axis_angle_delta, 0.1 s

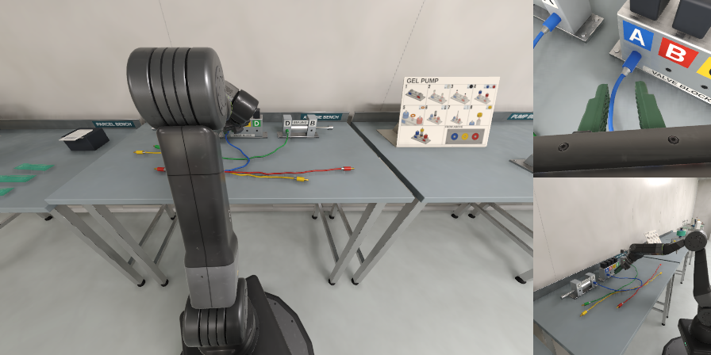R 651 -228 77, 74 11 -66, 15 -99 0, 27. Base. Camera -93 -39 416, 69 -35 -63, -45 -89 0

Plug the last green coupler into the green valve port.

position: 1.9 5.1 0.0; rotation: 0.04 -0.10 0.99 6.0
base: 0.0 0.0 0.0
